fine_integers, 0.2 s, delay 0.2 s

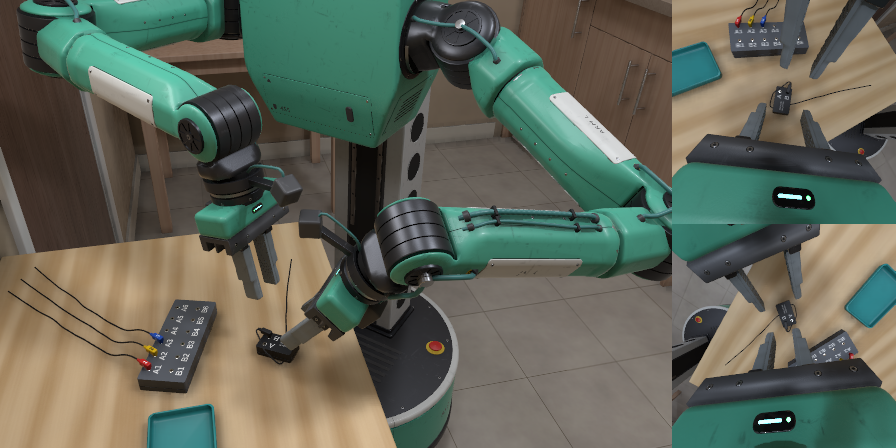R 544 187 106, 0 21 -98, 100 1 0, 25. L 542 246 63, 10 -62 -77, -98 -18 1, 51. Camera 994 575 578, -71 -44 -55, -53 85 1
54424,18685,10575,-20995,-21266,-2203,2510,54162,24635,6296,20013,-16690,7040,5107

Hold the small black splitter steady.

54426,18690,10561,-20992,-21270,-2197,2510,54456,23431,4238,20084,-16773,6984,4006
